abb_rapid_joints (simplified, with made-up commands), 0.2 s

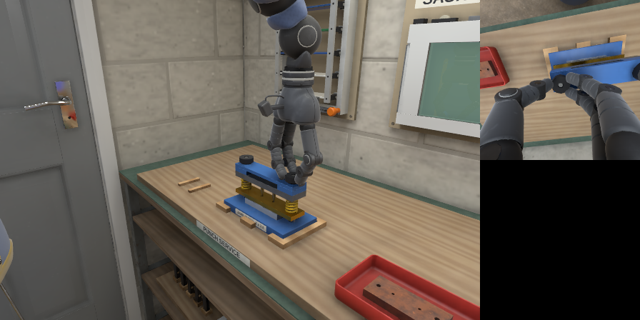R joints 130 15 -122 101 -63 34 75, 748 -2 921, 0 0 -100, -13 99 0, 22, tips 0 -24 176, 15 20 177, -15 21 177. Torso joints 465. Camera 450 -556 1170, 29 90 -34, 95 -32 -2
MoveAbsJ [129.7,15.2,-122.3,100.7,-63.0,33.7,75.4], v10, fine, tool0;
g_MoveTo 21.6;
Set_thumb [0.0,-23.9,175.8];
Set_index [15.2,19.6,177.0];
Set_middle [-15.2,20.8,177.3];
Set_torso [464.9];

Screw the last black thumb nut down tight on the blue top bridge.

MoveAbsJ [129.6,15.1,-122.2,100.6,-63.1,33.8,75.7], v10, fine, tool0;
g_MoveTo 7.0;
Set_thumb [0.0,-6.9,169.3];
Set_index [15.2,8.1,172.5];
Set_middle [-15.2,6.8,172.3];
